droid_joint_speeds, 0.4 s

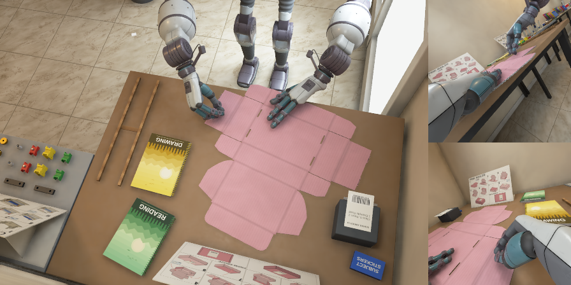R joints 34 16 -24 85 48 -47 29, 754 -6 830, 1 73 -69, 100 0 1, 0, tips 21 53 153, 30 67 154, 7 61 153. L joints 12 24 -7 95 55 -39 -37, 651 236 736, 33 -20 -92, -80 46 -38, 39, tips 72 -128 91, 36 -180 116, 5 -194 120. Torso joints 543. Base. Camera 1433 285 2087, -39 -20 -90, -28 96 -8

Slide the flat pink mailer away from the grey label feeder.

[-0.10, 0.16, 0.07, 0.12, 0.16, -0.02, -0.07, 1.00, -0.005, -0.034, 0.010, 0.003, 0.021, 0.006, -0.002, 0.008, 0.002, -0.23, -0.33, 0.07, 0.31, -0.65, -0.03, 0.36, 0.80, 0.000, 0.000, 0.000, 0.002, 0.008, 0.007, 0.002, 0.008, 0.008, -0.001, 0.000, 0.000, 0.000]
